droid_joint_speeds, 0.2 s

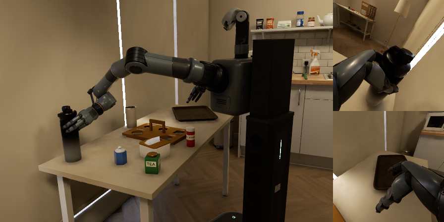R joints 66 67 -63 130 -142 94 -37, 517 -122 923, 48 31 -82, 55 -84 0, 96, tips 17 -13 122, 29 106 123, 6 107 125, -18 107 121. L joints 94 84 -123 78 -127 85 11, 503 673 921, 45 74 -51, 86 -52 0, 70, tips 17 -5 124, 28 -91 126, 6 -91 124, -13 -40 62. Torso joints 579. Base. Camera -720 1089 1269, 75 -62 -24, -64 -77 -3

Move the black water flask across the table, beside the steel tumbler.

[0.00, 0.00, 0.00, 0.00, 0.00, 0.00, 0.00, 0.00, 0.000, 0.000, 0.000, 0.000, 0.000, 0.000, 0.000, 0.000, 0.000, 0.000, 0.000, 0.000, 0.00, 0.00, 0.00, 0.00, 0.00, 0.00, 0.00, 0.43, 0.000, 0.000, 0.000, 0.004, -0.005, 0.004, 0.000, 0.000, 0.000, 0.000, 0.000, -0.014, 0.000, 0.000, 0.000, 0.00]
